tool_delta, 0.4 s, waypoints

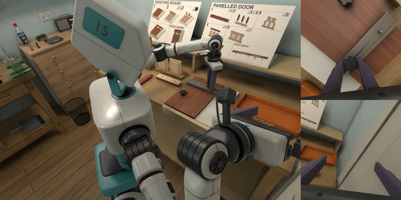R 267 324 265, 84 29 45, 53 -33 -78, 128. L 277 625 815, 0 100 0, -13 0 99, 36. Base. Camera 1562, -9 65 76, 99 13 0

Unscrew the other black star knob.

L500500500499500476490 B500500500
